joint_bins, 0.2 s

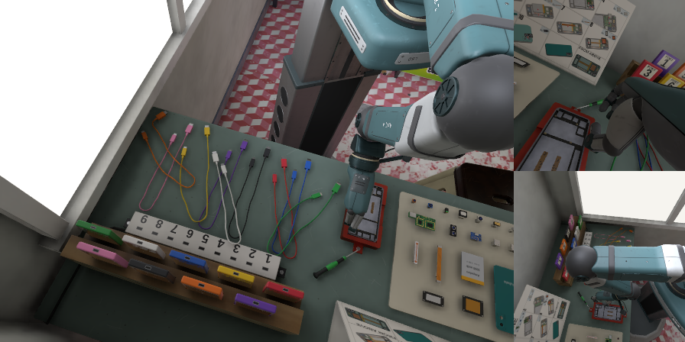R joints 26 80 138 -85 21, 343 -109 865, 27 11 -96, 72 -68 13, 13, tips 17 27 106, 17 67 107, 6 43 74. Torso joints 842. Base. Camera 497 -460 1599, -41 19 -89, 28 96 7

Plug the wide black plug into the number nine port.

154 134 127 123 132 34 128 128 128 128 128 128 128 128 128 128 128 128 128
